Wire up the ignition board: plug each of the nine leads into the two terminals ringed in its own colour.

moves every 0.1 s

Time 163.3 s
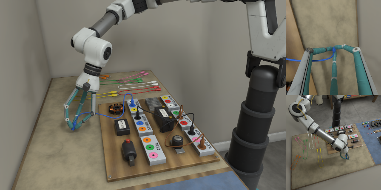C527 R434617415466590475412479543007t500492698i512504699m495508699e493513507

Rt500494500i508505501
Rt500491501i509505501m491504501
Rt500490502i508506501m490503502
Rt500490502i508506501m489503502
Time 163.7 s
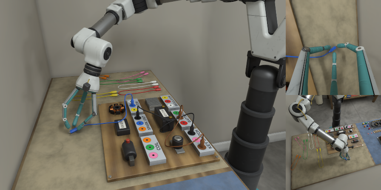C527 R434617415466590475412479543030t500481699i523511700m485513699e493513507

Rt500490501i508507500m489503501
Rt500491501i507506500m490503501
Rt500491500i507505500m491503500
Rt500491500i508505500m491504500
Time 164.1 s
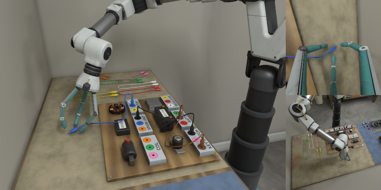C527 R435617415466590475412479543054t500468701i532518701m472516701e493513507

Rt500492500i508505500m492504500
Rt500491500i508505499m492505500
Rt500491500i507504499m492505500
Rt500492499i505503499m492504499
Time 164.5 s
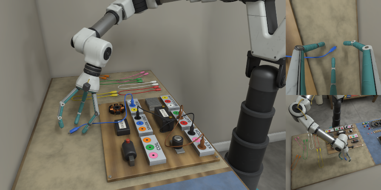C527 R435617415466590475412479543077t500457701i542524700m462522701e493513507

R499494499502500498500t500492499m493504499
R497485497505500494500
R493476494508500489500
R492470491511500485500
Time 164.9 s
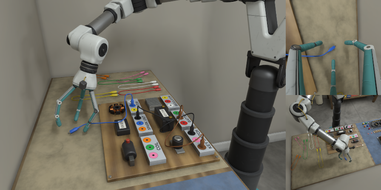C527 R434614415471593479411482542089t500449700i545526700m456526700e491512504

R492469491512500484500
R494473492511500486500
R497479494507500490500
R499487497
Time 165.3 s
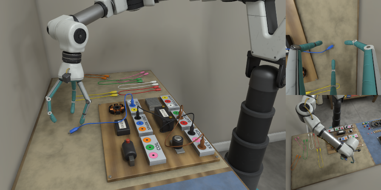C527 R432606413487599490409492540090t500449700i545526700m455526700e488509493

hold
hold
hold
hold
Rt500511500i490494500m510494500
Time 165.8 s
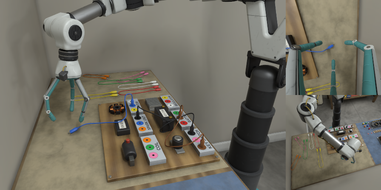C527 R431604413488599491409493540090t500449700i545526700m455526700e488509491

Ri491495500
Rt500510500i491495500m509495500
Rt500509500i493496501m508495500
Rt500508500i493496501m508495500
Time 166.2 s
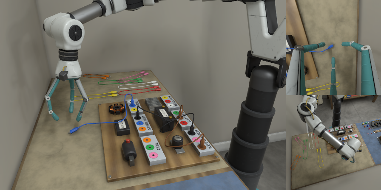C527 R431604413488599491409493540065t500462700i534520700m466519700e488509491

Rt500508500i493496500m508495500
Rt500508500i492495500m508496500
Rt500508500i492495500m508496500
Rt500508500i492496500m507496500
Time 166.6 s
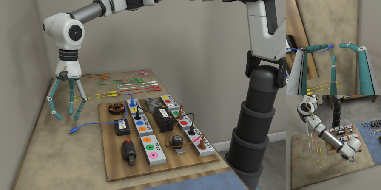C527 R432604413488599491409493540042t500473700i524514700m477514700e488509491

Ri492496500
Rt500502500i493496499
hold
hold
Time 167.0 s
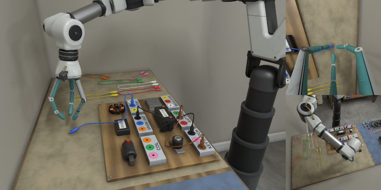C527 R432604413488599491409493540029t500478700i516509700m481511700e488509491

R503504503500495500500
R504510506501489500500
R505514509501484500500
R505515510500483501500
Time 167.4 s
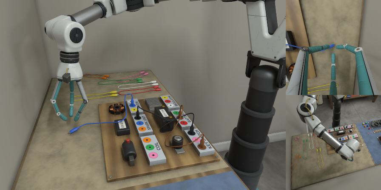C527 R432607414489599490405493532028t500478700i515509699m481511700e488510492

R504513509500485501500
R504511508500489501500
R503506504500493500500
hold
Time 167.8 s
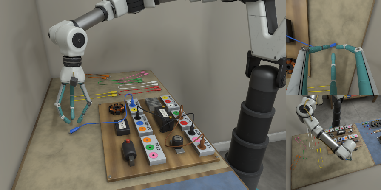C527 R433611417490599489402492518028t500478700i515509699m481511700e489512495

hold
hold
hold
R502504498500509500500
R502509496500519500500
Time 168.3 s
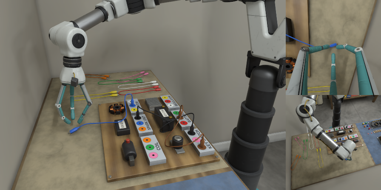C527 R433612417490599489402493518028t500478700i515509699m481511700e489513495

R503514495500526500500
R503515495500526500500
R502515496500519501500
R502513498500511501500
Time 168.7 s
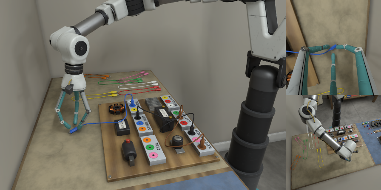C527 R433617416488599492411493544028t500478700i515509699m481511700e489514492

R502510499
R502506500
R501504500
R500502499
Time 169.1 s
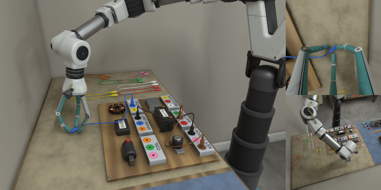C527 R433620415487599492413492548028t500478700i515509699m481511700e489516491

R499502498
R499503498i500501501
hold
hold
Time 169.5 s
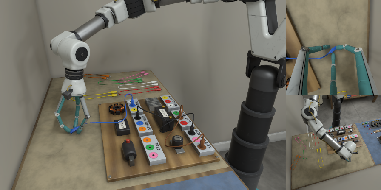C527 R433621415487599492413492548027t500478700i513508698m481511700e489516490

hold
Rt500503501i504501502m503498501
Ri505501502
Rt500504500i506501502m504498500
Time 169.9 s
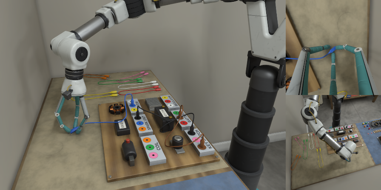C527 R433621415487599492413492548023t500480701i513508698m483509701e489516490

Rt500505499i506501502m505497499
Rt500506499i506501502m505497499
Ri501500500m504497500
Rt500503500i498500499m504498500
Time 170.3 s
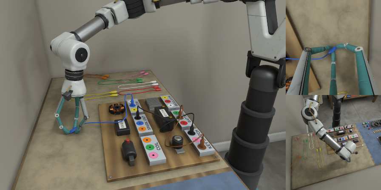C527 R433621415487599492412492548019t500487699i519509700m489507700e489517490

Rt500503501i496500499m503498500
Rt500503500m504498500
Rt500504500i494500499m503498500
R501499500t500505499i494499499m504497499
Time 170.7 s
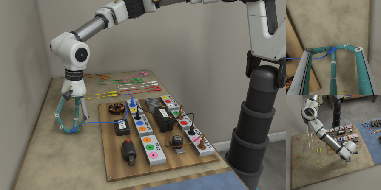C527 R433621415487599492412492548015t500489700i516510700m490506700e489517490

Ri494499499
Rt500504498i494498499m504497498
Rt500502498i495497499m504498498
R501496500t500500499i495496499
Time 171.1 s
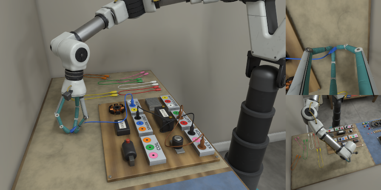C527 R433621415487599492412492548014t500490699i516510700m490506700e489517490

R502490500
R503483500
R504478501i501500499m500501500e499488506
R505480502t500501501i502501500
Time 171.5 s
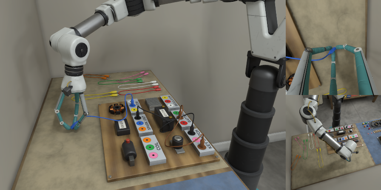C527 R433617415487599492412492548013t500489699i515508699m491506699e489514491

R504486501i503502500m499501501
R503493500
Ri500501500m500499500
Ri499499500
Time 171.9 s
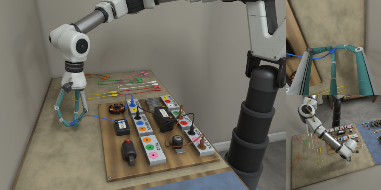C527 R433615415487599492412492548015t500490700i517510700m490506700e488512492

Rt500500499
Ri499499500
hold
hold
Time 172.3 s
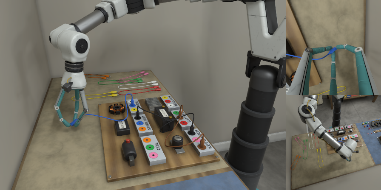C527 R433615415487599492412492548014t500489699i516509700m490506700e488512492

R502498499
hold
hold
R502498500i496498500
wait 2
Ri496498500m501500499
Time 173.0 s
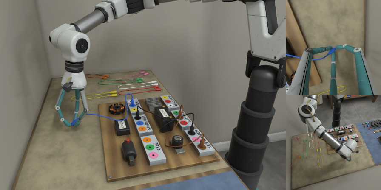C527 R434614415487599492412492548013t500489699i514508700m490506700e488512492

Rm502499499
Ri496499500m504499498
Ri495498499
Ri493498498m505499499
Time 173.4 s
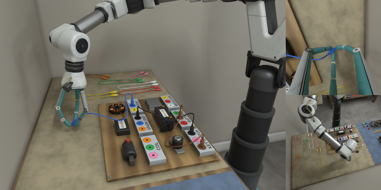C527 R434614415487599492412492548011t500489699i512507701m490505699e488512492

Ri492497498m505499500
Rt500501500i492497497m504500500
Rm504500500
hold
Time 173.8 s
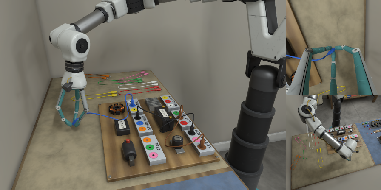C527 R434614415487599492412492548010t500489700i509506700m490506700e488512492

hold
R503494501t500504499i497498499m506496498
R505489502t500509497i491494497m512492495
R507483503t500513495i484491494m518489492
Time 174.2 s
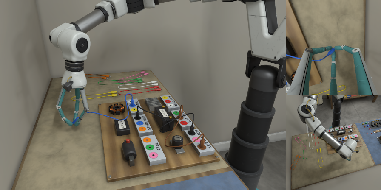C527 R434613416487599492412492548008t500490700i509505699m491506700e488512493

R508482503t500514494i482491492m519489491
R507486503t500513495
hold
Rt500511496
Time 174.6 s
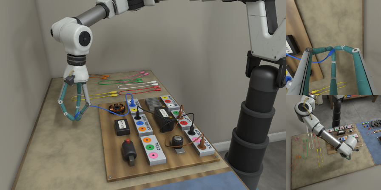C527 R436609417487599492412492548006t500491699i508505699m491506700e489509495

hold
hold
R497505497
R492511494
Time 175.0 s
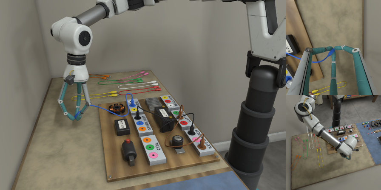C527 R435609417487599492412492548006t500491699i508505699m491506700e489509495

R489517492
R488518492
R491515494
R493511495500499500500i482492492
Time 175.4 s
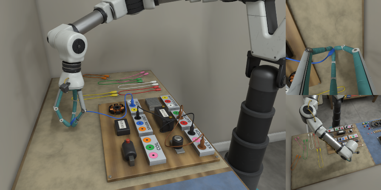C527 R431615414487599492412493548006t500491699i508505699m491506700e488513490

R496506497
R499503498
hold
hold
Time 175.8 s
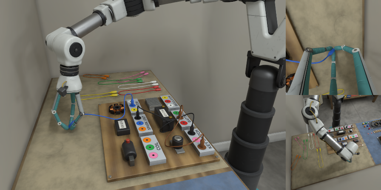C527 R430617413488599492412493547006t500491699i508505699m491506700e488514488

hold
Rt500496499i505503500m495503499
Ri504503499
Rt500496499i504503499
Rt500494500i506503500m493504500
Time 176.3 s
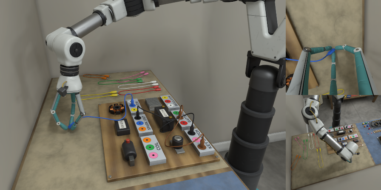C527 R430617413488599492412493547015t500487698i512507698m487508699e488514488

Rt500492501i503501501m494503501
Rt500493502
Ri500500501
Rt500498501
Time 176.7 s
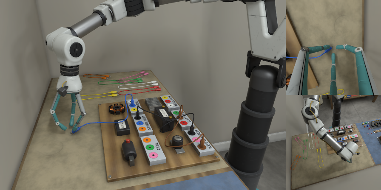C527 R430617413488599492412493547027t500479699i515509699m481511700e488514488

hold
hold
R504491501
R506485503
R509482505
